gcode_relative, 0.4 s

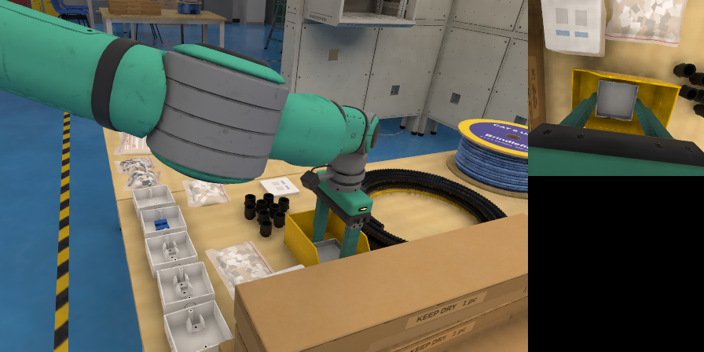R 464 -506 22, 0 0 -100, 71 71 0, 85. Camera -179 -575 529, 83 29 -47, 36 -93 7

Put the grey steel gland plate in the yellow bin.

G91 G1 X0.0 Y0.2 Z-3.6 A0.0 B0.0 C0.0 S106.0
